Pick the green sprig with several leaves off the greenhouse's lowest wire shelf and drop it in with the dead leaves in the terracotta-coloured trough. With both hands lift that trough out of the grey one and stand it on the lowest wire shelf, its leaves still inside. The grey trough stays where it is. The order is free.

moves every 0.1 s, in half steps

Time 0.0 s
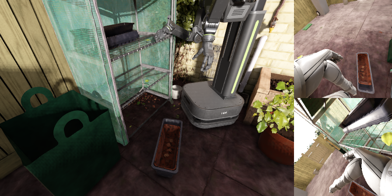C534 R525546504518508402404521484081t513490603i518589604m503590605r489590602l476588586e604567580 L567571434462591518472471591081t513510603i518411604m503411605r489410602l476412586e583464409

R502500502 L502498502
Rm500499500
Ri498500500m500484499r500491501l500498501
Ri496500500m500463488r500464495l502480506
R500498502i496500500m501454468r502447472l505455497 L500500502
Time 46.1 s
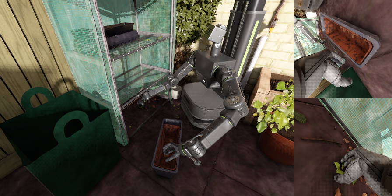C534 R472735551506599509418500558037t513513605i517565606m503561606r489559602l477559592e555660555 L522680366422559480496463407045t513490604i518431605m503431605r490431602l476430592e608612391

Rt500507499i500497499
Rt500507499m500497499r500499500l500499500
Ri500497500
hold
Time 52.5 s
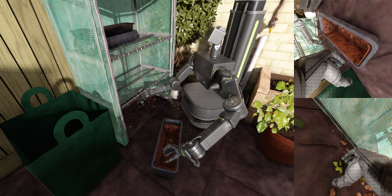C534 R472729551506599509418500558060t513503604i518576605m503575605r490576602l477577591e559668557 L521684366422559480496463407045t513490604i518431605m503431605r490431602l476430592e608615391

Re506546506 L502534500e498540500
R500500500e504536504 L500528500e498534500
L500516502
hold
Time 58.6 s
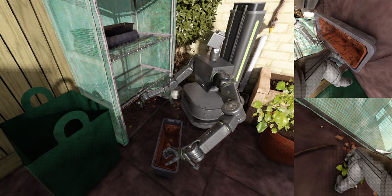C534 R468739554495600495439501579030t512510591i513569591m505537563r492534556l482533550e554668556 L521689366422559480496463407045t513490604i518431605m503431605r490431602l476430592e608621391

hold
hold
R504504500t500505500i501495500
Rt499505500
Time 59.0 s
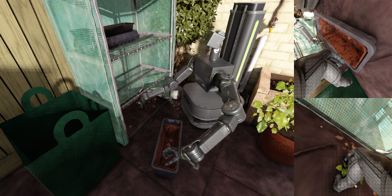C534 R468739554494600495439500579029t515510591i513568592m505537563r492534556l482533550e554668556 L521689366422559480496463407045t513490604i518431605m503431605r490431602l476430592e608621391

Rt498506500i500495500
R502506502t499505500i500495500
Ri500495500
Rt500503500i501495500
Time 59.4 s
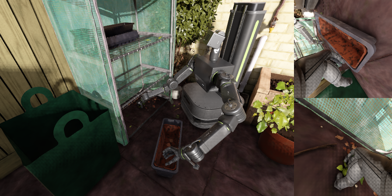C534 R468739554494600495439500579022t514515591i514562591m505537563r492534556l482533550e554668556 L522689366422559480496463407045t513490604i518431605m503431605r490431602l476430592e608621391

Rt500503500i501495500
Rt499500500i500499500r500500499
Rt499502499i500497499m500500497r500500498l501500498
Rr500500497
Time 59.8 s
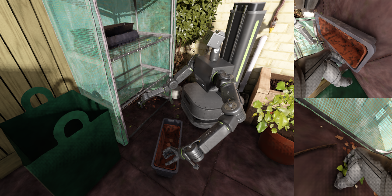C534 R468739554494600496439500579020t514515590i514560591m505537562r492534555l482533550e554668556 L521689366422559480496463407045t513490604i518431605m503431605r490431602l476430592e608621391

Rt500504499i501495499l501500498
R504506500m500500497r500500498l501500498
hold
R504506500m500500497r500500498l500500498
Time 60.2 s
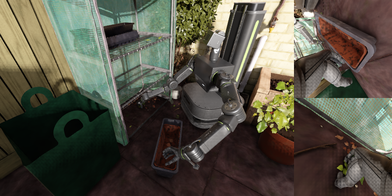C534 R468739554494600496439500579018t514517590i514560590m505537558r492534552l483533547e554668556 L522689366422559480496463407045t513490604i518431605m503431605r490431602l476430592e608621391

hold
Rt500502500m500500497r500500498l500500498
hold
hold
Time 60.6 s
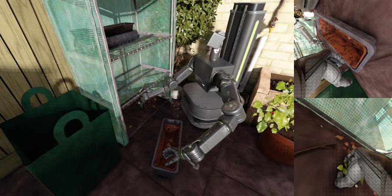C534 R468739554494600496439500579018t514518590i514560591m505537555r492533550l482533545e554668556 L522689366422559480496463407045t513490604i518431605m503431605r490431602l476430592e608621391

Rm500501499r500501499l500501499
hold
hold
Rr499501499l500501499
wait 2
R502500500
R504498500
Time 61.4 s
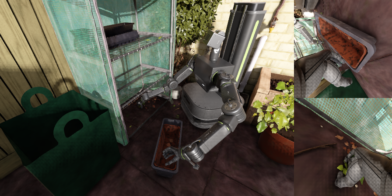C534 R468739554494600495439500579018t514518590i514560591m505538554r491535549l482534544e554668556 L522689366422559480496463407045t513490604i518431605m503431605r490431602l476430592e608621391

R504494500
R504490502
R502484502
R502480502
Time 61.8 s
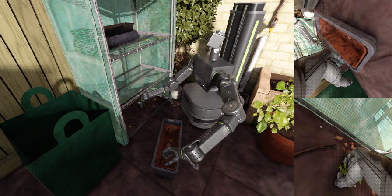C534 R468737554494600495439500579017t514518590i515558591m505538554r491535549l482534544e555669556 L521689366422559480496463407045t513490604i518431605m503431605r490431602l476430592e609621391

R500478500t501503499i500495499
R502476500t501504499
R500474500t500504500i500496500
R500474500
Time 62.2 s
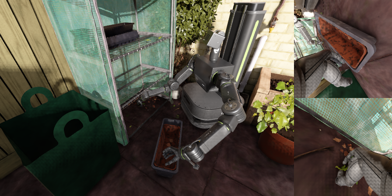C534 R468733554494600495439500579012t514521590i515554590m505538554r491535549l482534544e557671557 L521689366422559480496463407045t513490604i518431605m503431605r490431602l476430592e609621391

R500474500t499503500i500497500
R500478500t500503499i500497499
R502484500t500503499i500497499
Rt500503501i500497502m500499509r500499507l500498506
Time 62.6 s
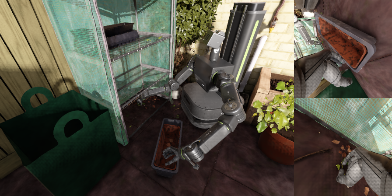C534 R468730554494600495439500579006t514525589i515550590m505538554r491535549l482534544e558672557 L522689366422559480496463407045t513490604i518431605m503431605r490431602l476430592e609621391

Rt500503501
Rt500503501i500497501
Rt501503500i501495500
Rt501504500i501495500
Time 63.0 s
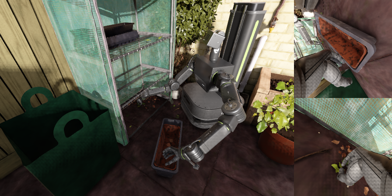C534 R469730554494600495439500579000t514529590i516546592m505537562r491534555l482532550e558672557 L522689366422559480496463407045t513490604i518431605m503431605r490431602l476430592e609621391

Rt500504500i500495500
Rt500504500i500497499
Rt500504500
Rt500504500
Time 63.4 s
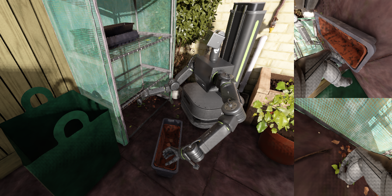C534 R469730554494600495439500579000t515533591i516543592m505537563r491534555l482532550e558672557 L522689366422559480496463407045t513490604i518431605m503431605r490431602l476430592e609621391

Rt500498500i499505500
R500500502t500492500i499511500
R498502502498502502500t499486500i498515500
R498504504498504504500t499483500i498517500
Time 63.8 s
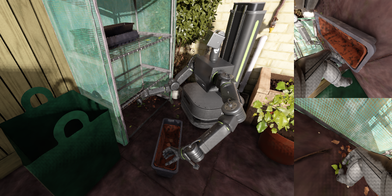C534 R468730554494600495440500580011t514523591i514556592m505537563r491534555l482532550e558672557 L522689366422559480496463407045t513490604i518431605m503431605r490431602l476430592e609621391

R496506504496504504500t498484500i498516500
R496506504496506504500t498489500
R496508504496506506500t499494500
R496508506496508506500
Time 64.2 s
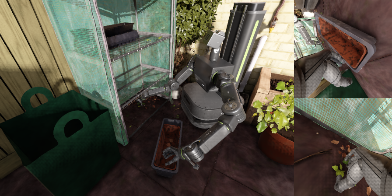C534 R468732555491599494442500582031t512510591i513569592m505537563r491534555l482532550e558672557 L522689366422559480496463407045t513490604i518431605m503431605r490431602l476430592e609621391

R496510506496508506500
R494508506496506506500
R496508504496506504500
R498506504496504504500
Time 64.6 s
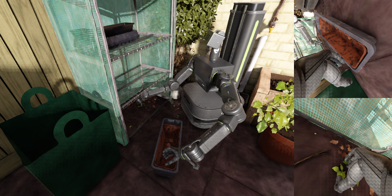C534 R467733556488599492445500584031t513509591i513569592m505537563r491534555l482532550e557672557 L521689366422559480496463407045t513490604i518431605m503431605r490431602l476430592e609621391

R498504502
R500502502498502502500
hold
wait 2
R500500498498504502500t500502500i500498500m500500499
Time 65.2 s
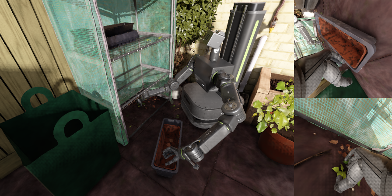C534 R467734556487599491446500584031t513509591i513569592m505537563r491534555l482532550e557672558 L522689366422559480496463407045t513490604i518431605m503431605r490431602l476430592e609621391

R500504498496510506500t501506500i501494499m500500498r500500498l501501499
R500506496495514508500t500502500i500498500m500500499r501500500l501500500
R500510494495516510500t500498500i500502500m500500501r500500501
R500512494497514508500l500500501
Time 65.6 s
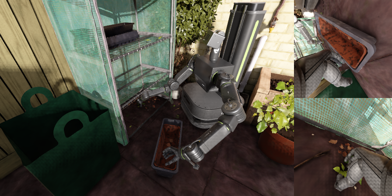C534 R466735555483598490451500587027t513512591i513567592m505537562r492534555l482533549e557671557 L522689366422559480496463407045t513490604i518431605m503431605r490431602l476430592e609621391

R500516496e486484501
R500518498498506502500
R500518502
R500512502
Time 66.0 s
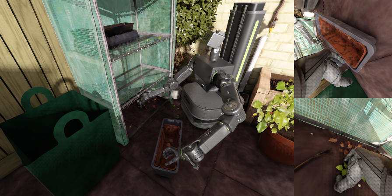C534 R466738555480597490455500589030t513510591i513569591m505537563r491534556l482533550e555669557 L522689366422559480496463407045t513490604i518431605m503431605r490431602l476430592e609621391

hold
hold
hold
hold
Rt501504499i501495500
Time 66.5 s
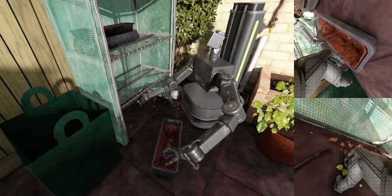C534 R466738555480597490456500590030t513510591i513569592m505537563r491534556l482533550e554668557 L522689366422559480496463407045t513490604i518431605m503431605r490431602l476430592e608621391

hold
Rt500504500i500495500
Rt500504500i500495500
Ri500495500
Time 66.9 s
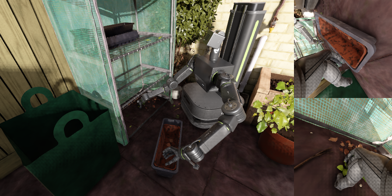C534 R466738555480597490456500590022t513515591i514562592m505537563r491534556l482533550e554668557 L521689366422559480496463407045t513490604i518431605m503431605r490431602l476430592e608621391

Rt501503500i501495500
hold
Rt500499500i500498499m500500499r500500499
Rt499502499i500497498m500500497r500500497l500500498
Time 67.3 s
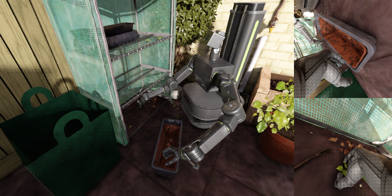C534 R466738555480597490456500590020t513515591i514559591m505537562r491534555l482533550e554668557 L522689366422559480496463407045t513490604i518431605m503431605r490431602l476430592e608621391

Rl501500498
Rt500505499i500496499m500500497l501500498
Rm500500497r500500498l501500498
Rr500500498
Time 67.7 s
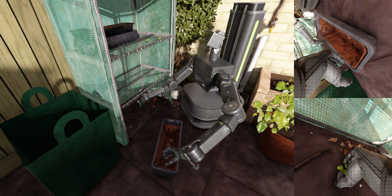C534 R466738555480597490456500590017t513518590i514558591m505537558r491534552l483533547e554668557 L522689366422559480496463407045t513490604i518431605m503431605r490431602l476430592e608621391

Ri501495499m500500497r500500498l500500498
Rr500500498l500500498
hold
Rm500501498r500501498l500501499
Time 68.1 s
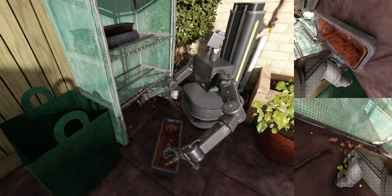C534 R466738555480597490456500590017t514518590i514559591m505537555r492534550l482533545e554668557 L522689366422559480496463407045t513490604i518431605m503431605r490431602l476430592e608621391

hold
hold
Rt500501499i500496499r500501499l500501499
Rt500500499i500497500m500499501r500501500
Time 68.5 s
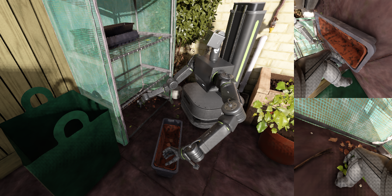C534 R466738555480597490456500590017t514518590i514559591m505538554r492535549l482534544e554668557 L522689366422559480496463407045t513490604i518431605m503431605r490431602l476430592e608621391

Rm500499502r500500501l500500501
R502496500m500499503
R502492500t499500500i500497500r500499502l501499502
R502490500m500500502
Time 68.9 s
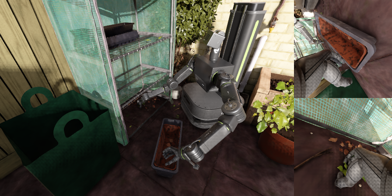C534 R466738555480597490456500590018t513517590i514558592m505537557r492535551l482534546e554669557 L521689366422559480496463407045t513490604i518431605m503431605r490431602l476430592e608621391

R500486500i500498500r500500502l500499502
R500484500m500500501
R500482500t500501500i500498500m500500501r500500501l500500501
R500484502t501501500m500500501
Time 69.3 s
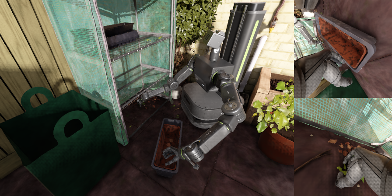C534 R466735555480597490456500590016t513518590i514556592m505537558r492534552l482533547e555670557 L522689366422559480496463407045t513490604i518431605m503431605r490431602l476430592e608621391

Rm500500501
R500492500t500501500i500498499
Rt500501500
Rr500500501
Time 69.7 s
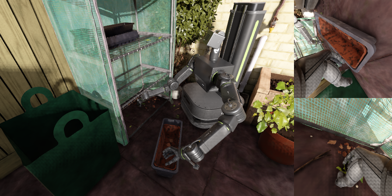C534 R466734555480597490456500590014t514519590i515555591m505537559r492534552l482533547e556670557 L522689366422559480496463407045t513490604i518431605m503431605r490431602l476430592e609621391

Rt500501500
Ri500499500
hold
Rt500501500
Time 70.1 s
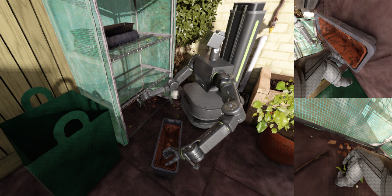C534 R466734555480597490456500590013t514520590i515554591m505537559r492534553l482533547e556671557 L522689366422559480496463407045t513490604i518431605m503431605r490431602l476430592e608621391

Ri500499500
hold
Rt500501500i500499500m500500501
Ri500499500
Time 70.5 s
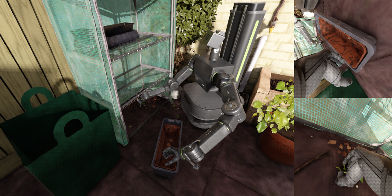C534 R466734555480597490456500590012t514521590i515553591m505537559r492534553l482533547e556671557 L522689366422559480496463407045t513490604i518431605m503431605r490431602l476430592e608621391

hold
Ri500499500
R502498496500496502500t500501500l500500501
R503494484502492502500i500499500
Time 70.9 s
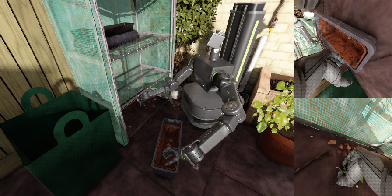C534 R466734555480597490455500589011t514521590i515553591m505537560r492534553l482533548e556671557 L522689366422559480496463407045t513490604i518431605m503431605r490431602l476430592e608621391

R504486468504484502500
R504478448506474504500i500499500e518518497
R507472433506466504500t500502500i500498500m500500503r500499502l501499502e522520500
R506476443504472504500t501505500i501495500e518516501
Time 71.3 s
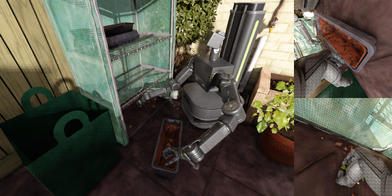C534 R467731547480597490443496582008t514523590i515551592m505536561r492534554l482533549e559673557 L522689366422559480496463407045t513490604i518431605m503431605r490431602l476430592e609621391

Rm500500502l500500501
R503494486t501505500i501495500
Rt500503500i500495500
Rt500503500i500495500
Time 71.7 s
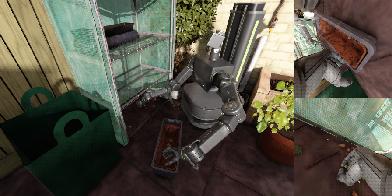C534 R467730544480597490439495579000t515528591i516545592m505536562r492533555l482533550e560675557 L521689366422559480496463407045t513490604i518431605m503431605r490431602l476430592e608621391

Rt500503500
Rt500504500
Rt500501502i500502503
Rt500493508i498513511
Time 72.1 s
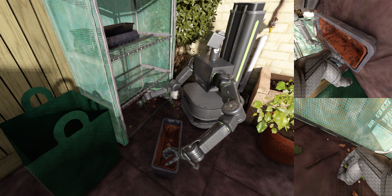C534 R467730544480597490439495579000t515531591i516543593m505536562r492533555l482533550e560675557 L521689366422559480496463407045t513490604i518431605m503431605r490431602l476430592e608621391

Rt500477514i496531514
Rt500467511i498538508
Rt498468504i499531500
Rt499482499
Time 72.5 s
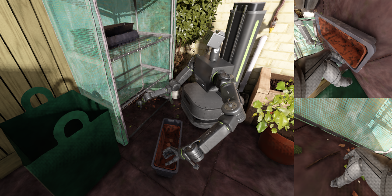C534 R467730544480597490439495579053t514495605i513586605m505536562r492533555l482533550e560675557 L522689366422559480496463407045t513490604i518431605m503431605r490431602l476430592e608621391

Rt498491498
Rt499496499
Rt499501500i500499500
R500498502500502500500t500511501i500494501
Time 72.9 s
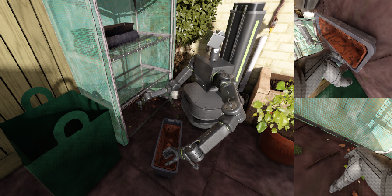C534 R467730544480597490439495579057t512492604i513587604m505536562r492533555l482533550e560675557 L522689366422559480496463407045t513490604i518431605m503431605r490431602l476430592e608621391

R500500506500504500500t500515501i500489501
R501500512500508500500t500513500i500485501
R501500516498512498500t500502500i500496501
R502500522498514498500t501516499i501483500m500500499r500500499l500500499
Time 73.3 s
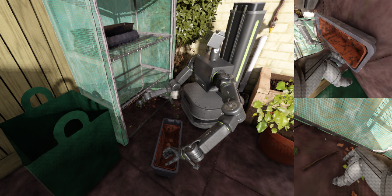C534 R467730545480597490443496582038t513505605i513575606m505536562r492533555l482533550e560674557 L522689366422559480496463407045t513490604i518431605m503431605r490431602l476430592e608621391

R502500524498518498500t500504500i500497500m500501500r500500501l501500500
R502500528498520498500i500500499m500501500r500500501
R502500528498520498500t500498500i500501499m500500501l500500501
R502500530498520496500t500498500i500500499
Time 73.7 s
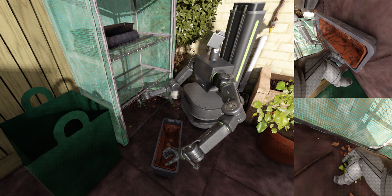C534 R467730550480598491452498588030t513511605i513569605m505537563r492533556l482533550e559673557 L522689366422559480496463407045t513490604i518431605m503431605r490431602l476430592e608621391

R502500530498520496500i500499500
R502500528498520498500
R502500524498518498500
R501500520498514498500
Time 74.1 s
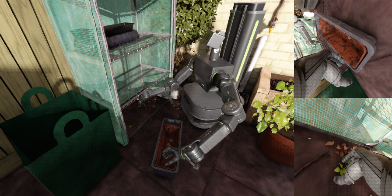C534 R467730554480598492461499592031t513510605i513569605m505537563r492533556l482533550e557672557 L522689366422559480496463407045t513490604i518431605m503431605r490431602l476430592e608621391

R501498516500510498500
R501498512500508500500
R500498506500504500500
hold
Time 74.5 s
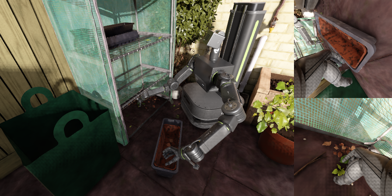C534 R468730556480598493465500594031t513510605i513569605m505537563r492533556l482533550e556671558 L522689366422559480496463407045t513490604i518431605m503431605r490431602l476430592e608621391

hold
R498504504498496500500
R496508506496492498500
R497516508496490498500
R496520506
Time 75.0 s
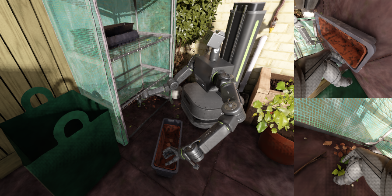C534 R467731557481598491462501593031t513510605i513569605m505537563r492533556l482533550e556671558 L522689366422559480496463407045t513490604i518431605m503431605r490431602l476430592e608621391

R498522504
R500520502498498500500
R502516502
R502508500
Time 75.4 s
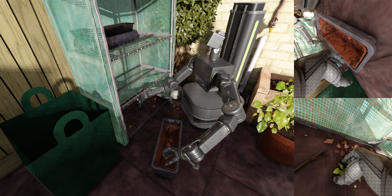C534 R467735557482598490460502592031t513510605i513569605m505537563r492533556l482533550e555670558 L522689366422559480496463407045t513490604i518431605m503431605r490431602l476430592e608621391

hold
hold
hold
R502502496502500500500i500501500
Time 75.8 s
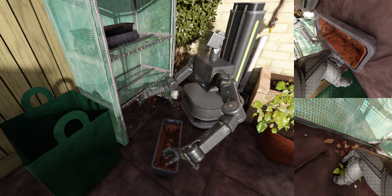C534 R467735557482598490460502592031t513510605i513569605m505537563r492533556l482533550e555670558 L522689366422559480496463407045t513490604i518431605m503431605r490431602l476430592e608621391

R502500494
R502500494502500502500
hold
hold
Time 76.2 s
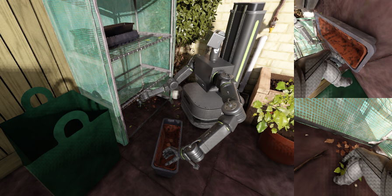C534 R467735556481598491460500592031t513510604i513571605m505537563r492533556l482533550e555669558 L521689366422559480496463407045t513490604i518431605m503431605r490431602l476430592e608621391

Ri500499500
Rt500499500
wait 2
R500498500498500498500
Rt500505500i500495500
hold
Ri500495500
